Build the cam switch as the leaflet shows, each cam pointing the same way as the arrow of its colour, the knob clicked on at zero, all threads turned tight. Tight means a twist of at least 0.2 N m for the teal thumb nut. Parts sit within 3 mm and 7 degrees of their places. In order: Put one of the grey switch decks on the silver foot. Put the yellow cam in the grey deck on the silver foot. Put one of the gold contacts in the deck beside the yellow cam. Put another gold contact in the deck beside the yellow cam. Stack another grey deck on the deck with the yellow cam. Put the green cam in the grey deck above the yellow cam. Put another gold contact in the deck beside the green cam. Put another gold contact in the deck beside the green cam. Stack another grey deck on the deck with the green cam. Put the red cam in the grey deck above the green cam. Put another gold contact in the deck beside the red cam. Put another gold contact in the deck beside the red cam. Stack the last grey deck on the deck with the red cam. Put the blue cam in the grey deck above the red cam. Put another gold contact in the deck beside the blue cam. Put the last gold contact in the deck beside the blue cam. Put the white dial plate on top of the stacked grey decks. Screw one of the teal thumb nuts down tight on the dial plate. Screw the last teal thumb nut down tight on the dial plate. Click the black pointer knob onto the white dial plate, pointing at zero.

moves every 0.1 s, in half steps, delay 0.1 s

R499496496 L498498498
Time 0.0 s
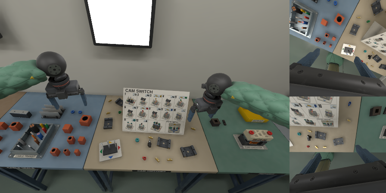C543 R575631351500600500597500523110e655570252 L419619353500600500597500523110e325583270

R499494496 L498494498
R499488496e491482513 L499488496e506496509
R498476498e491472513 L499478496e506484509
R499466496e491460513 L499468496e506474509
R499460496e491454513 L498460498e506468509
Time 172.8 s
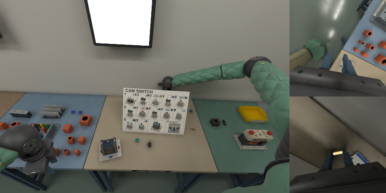C543 R549698441500600499567500574029e652582397 L413648296500600500475500597033e376556180

R493444496
R481434494
R450444494500502500500
R418462492500504500500e429504529
R392482489500506498500e399512537
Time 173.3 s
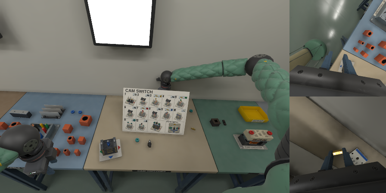C543 R539686440500600500568501573029e648580399 L414647296500600500475500597033e376556180

R376490490500506498500
R370494488502506500500
R370492488502506500500
R370490486502506500500
R372490487500506500500e368518517
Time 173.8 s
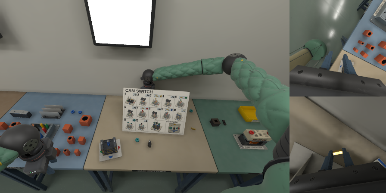C543 R505685438501600500573500569029e620584406 L413648296500600500475500597033e376556181

R372492487500506502500e365516512
R368490488502506502500
R370492488502506500500
R368492488502506500500
R372492487500506500500
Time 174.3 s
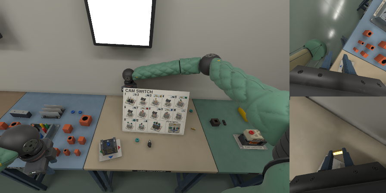C543 R471683436500600500576500565029e589587407 L413648296500600500475500597033e376556180

R377490482500506500500
R395486465502508500500
R420482441502510502500
R458476412502512502500
R489470390500514502500
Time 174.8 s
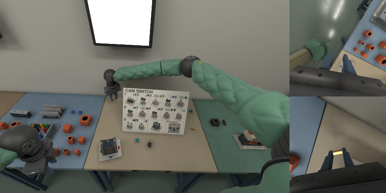C543 R447681424500600500581500558029e568589404 L413648296500600500475500597033e376556180

R510468376500514500500
R517468373498514500500e498490502
R519470373498514500500e494492501
R520470369498516500500
R520472369498516500500
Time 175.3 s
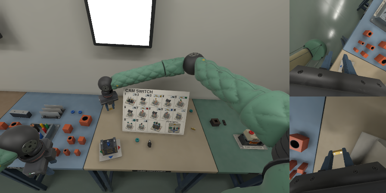C543 R450673391500600500588500547029e572585406 L413648296500600500475500597033e376556180

R519470373498514500500
R519470371498514500500
R521468372500514500500
R522468370500514500500
R519470373498514500500
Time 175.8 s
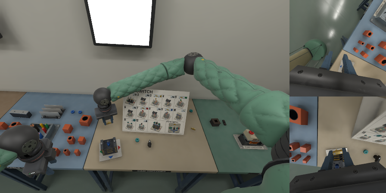C543 R454666358499600501594500535029e569585405 L413648296500600500475500597033e376556180

R517472381498514500500
R517478393498512498500e454504487
R514494419500508498500
R511516445500506500500
R507544473
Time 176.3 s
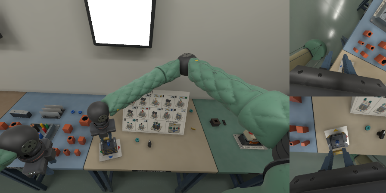C543 R457663334500600501597500526029e561586403 L413648296500600500475500597033e376556181

R506562491
R504556501
R504538501
R502520498
R502510498
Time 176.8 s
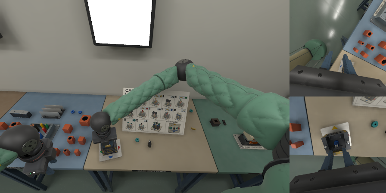C543 R457676333500600500597500526029e560593401 L413648296500600500475500597033e376556181

R502504500
hold
hold
hold
hold
hold
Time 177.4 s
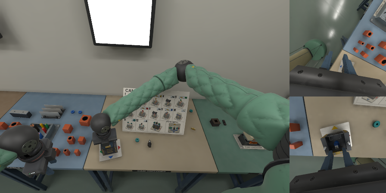C543 R457677333500600500597500526029e560594401 L413648296500600500475500597033e376556181

R506498501
hold
hold
R504498501
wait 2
R502500500
R502506500
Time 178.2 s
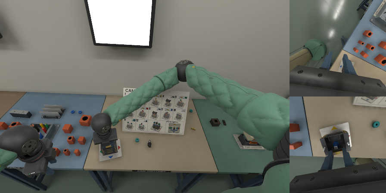C543 R458677333500600500597500526029e560594401 L413648296500600500475500597033e376556181

R502508500
R502508500
R502508498
R502508498
R504504499
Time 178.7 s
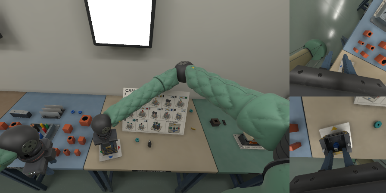C543 R457680333500600500597500526029e560596401 L413648296500600500475500597033e376556181

R504500501
hold
hold
R502500500500500500510
R502500500500500500505
hold
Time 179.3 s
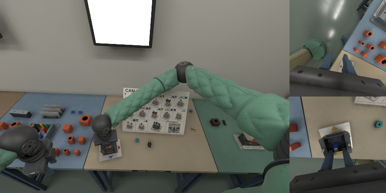C543 R457680333500600500597500526030e560596401 L413648296500600500475500597033e376556181

hold
hold
hold
R504494499
R504482499
R502466500
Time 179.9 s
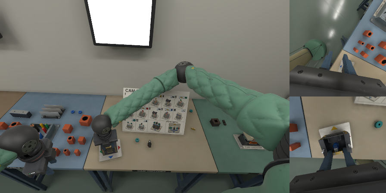C543 R457679333500600500597500526034e560595401 L413648296500600500475500597033e376556181

R502450500
R510446500500502500500
R525458499
R547474497500506500500
R578482495500510500500
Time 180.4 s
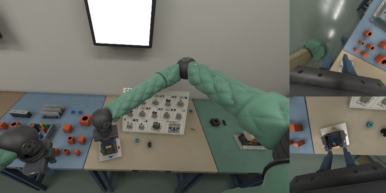C543 R462669333500600500597500524034e565590403 L413648296500600500475500597033e376556181

R605482494500512500500e578492519
R624482494500514500500e592490518
R630482493498516500503e605490517
R636482492498516498500
R635484496500516498500
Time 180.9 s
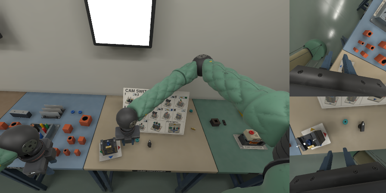C543 R493664331500600500599500511034e591587407 L413648296500600500475500597033e376556181

R631488506500516500500
R632494522500518500500
R629502540500518498500
R622510553500518498500e660474477
R621516561500518498500e662470465
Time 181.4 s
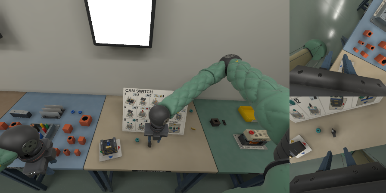C543 R525664338500600500600500496037e630584404 L413648296500600500475500597033e376556181

R617518566500516500503e658466452
R617520566500516500500
R614518563500516500500
R613518565500518498500
R610516563500518498500
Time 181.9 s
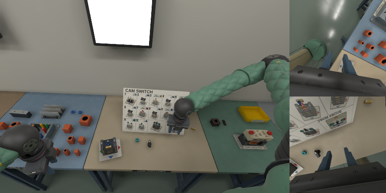C543 R556669356500600500598500481040e671575387 L414647296500600500475500597033e376556181

R612516563500518498500
R612516565500516500500
R613518565502516500500
R606520562502516500503
R593528553500514500500e551480447
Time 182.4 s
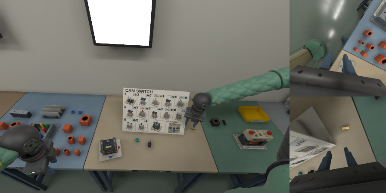C543 R585675373500600500594500466040e698564365 L414648296500600500475500597033e376556181

R571540541500510500500e528494471
R542560523500506498500e497506505
R520568510502504498500e474512528
R506558501e471516531
R500532498e482514521
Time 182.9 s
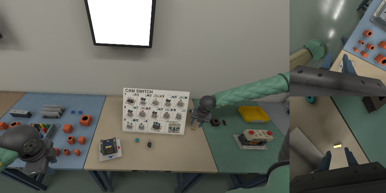C543 R596689379500600500592500460043e700564363 L413648296500600500475500597033e376556181

R499510496500500500500
hold
hold
hold
R500498498
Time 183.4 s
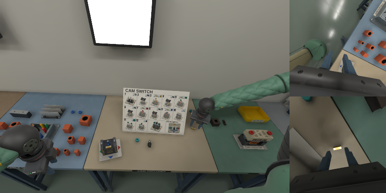C543 R596691379500600500592500460043e699565364 L414648296500600500475500597033e376556181

hold
R497498495
R497498495
hold
hold
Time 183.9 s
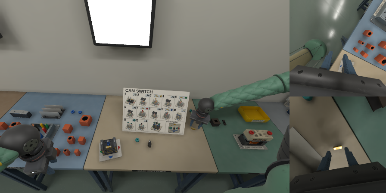C543 R595691379500600500592500460043e699565364 L413648296500600500475500597033e376556181

R500512498
R498528500
R498536500
R498528498
R501516496
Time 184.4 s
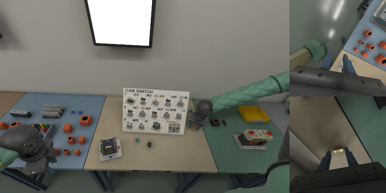C543 R595698379500600500592500460043e695567368 L413648296500600500475500597033e376556181

hold
hold
R501496496500500500481
R500496498
hold
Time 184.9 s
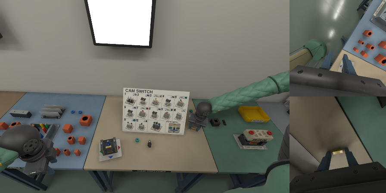C543 R595699379500600500592500460033e695567368 L413648296500600500475500597033e376556181

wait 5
R501496496
hold
R501496496
hold
hold
hold
R500484498
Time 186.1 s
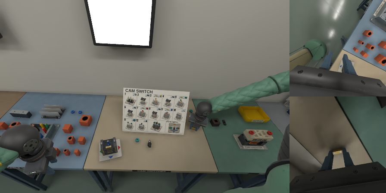C543 R595699379500600500592500460029e695567368 L413648296500600500475500597033e376556181

R496466497
R485440493500498500500
R472416488500496500500
R452396484502492500500
R436390481500490500500
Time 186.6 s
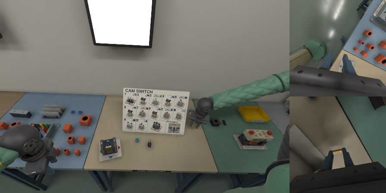C543 R591685378500600500593500462029e699564364 L414648296500600500475500597033e376556181

R417402475500488500500
R400424472500488500500
R382454466500486500500
R372478465500484500500e380540603
R371494464500482500500
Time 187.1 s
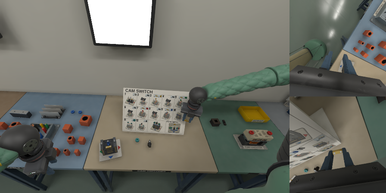C543 R566666371500600500596500473029e682571380 L413648296500600500475500597033e376556181

R372496465500482500500
R371500460500482500500
R371498460500482500500
R371498462500482502500e339528564
R371500462500482502500e340522554
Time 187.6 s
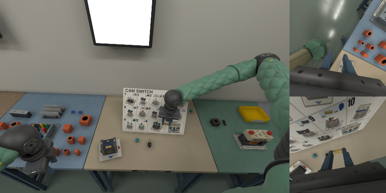C543 R532666363501600500599499489029e645579400 L413648296500600500475500597033e376556181

R372500465500482502500
R373500463500482500500
R373498463500482500500
R371498462502482502500e342516514
R373498463500484502500
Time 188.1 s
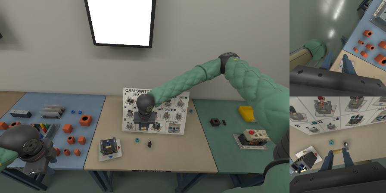C543 R499667354501600499600499505029e606584408 L413648296500600500475500597033e376556181

R373498463500484502500
R374498465500482500500
R378500466502482500500
R394498471502486502500
R415500477500488502500e406506479
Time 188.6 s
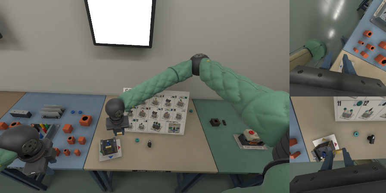C543 R465668345501600500598499521029e571588405 L413648296500600500475500597033e376556181

R447512488500492502500
R475526493
R495532497
R502530500
R504522501
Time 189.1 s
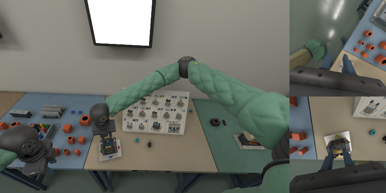C543 R455673343500600500597500525029e563590402 L413648296500600500475500597033e376556181

R502514498
hold
R502500498
hold
hold
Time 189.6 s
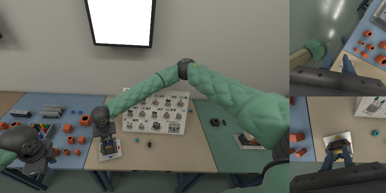C543 R454676342500600500597500525029e562592402 L413648296500600500475500597033e376556180

hold
hold
R504498501
R505498503
hold
hold
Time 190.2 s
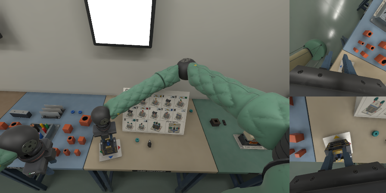C543 R455676343500600500597500525029e563592402 L413648296500600500475500597033e376556181

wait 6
R502502500
R502506500
R502510500
R502508500
R502508498
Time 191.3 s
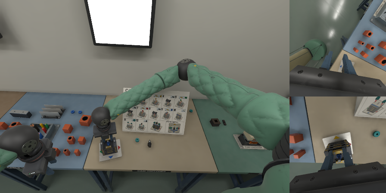C543 R455679343500600500597500525029e563593402 L413648296500600500475500597033e376556181

R502506498
R504504501
hold
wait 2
R502498500500500500510
R502498498500500500505
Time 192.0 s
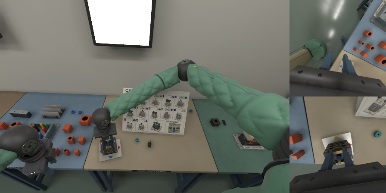C543 R455680343500600500597500525029e563594402 L413648296500600500475500597033e376556181

hold
hold
R502490500
R504478501
R504462501
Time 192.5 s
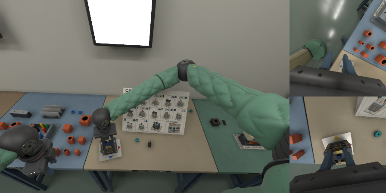C543 R455679343500600500597500525034e563593402 L413648296500600500475500597033e376556181

R502448498
R501452506
R498472522500502500500
R489492547500504500507
R479506573500508500500
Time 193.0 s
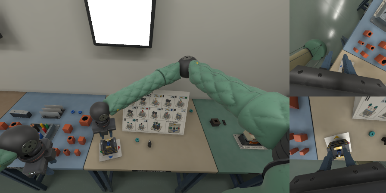C543 R454670346500600500597500524034e564589403 L413648296500600500475500597033e376556181

R472512600500510500513
R468514618500512500500e498500500
R469516626500514500507
R473516625502514502500
R481516629502514502506
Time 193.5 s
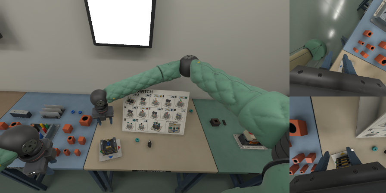C543 R446674374501600499599499514054e566588404 L413648296500600500475500597033e376556180

R490516631502512500500
R498516634500512500507
R502516633502512502500
R507514632502512502506
R510516633502512500500
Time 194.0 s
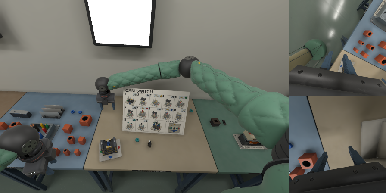C543 R444679408500600499600500503073e567590404 L413648296500600500475500597033e376556180

R525516621502512500505
R549514602502512500500
R580510571502510500500
R610506542e575498513
R629504519500504500504e597494513
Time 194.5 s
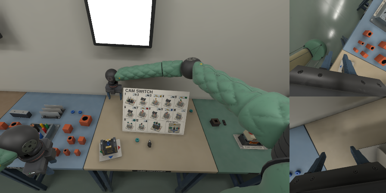C543 R456683434500600500600500493078e579590406 L413648296500600500475500597033e376556180

R637502511500506500500e604496510
R637504507e607496505
R635504506500504500500
R633504506498504500505
R636506504498504500500
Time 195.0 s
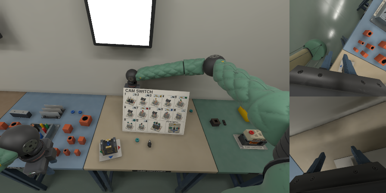C543 R490684437500600501599500489087e611587407 L413648296500600500475500597033e376556180

R634504504500504500500
R636502504500504500500
R634502504500504500504
R634504504500504498500
R630504503500504498500e585480474
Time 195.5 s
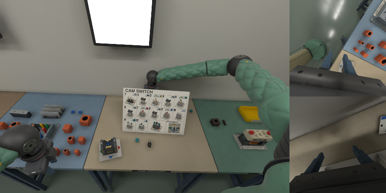C543 R526686439499600500599501486091e641583401 L414648296500600500475500597033e376556180

R634502504498504500500
R631502506498504500504
R626502504500504500500
R614502502500504498500
R587504501
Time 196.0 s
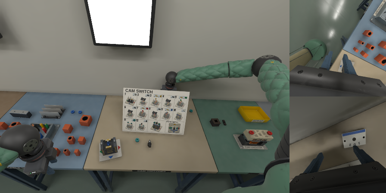C543 R559688440500600500598500482095e666577390 L413648296500600500475500597033e376556180

R555508501500502500500
R527518499
R509518498
hold
hold
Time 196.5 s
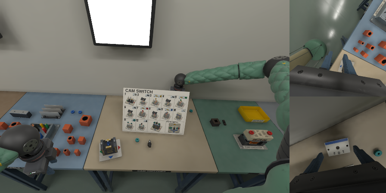C543 R570692441500600500598500481095e669577388 L413648296500600500475500597033e376556181

hold
hold
hold
R498496498
R495496497
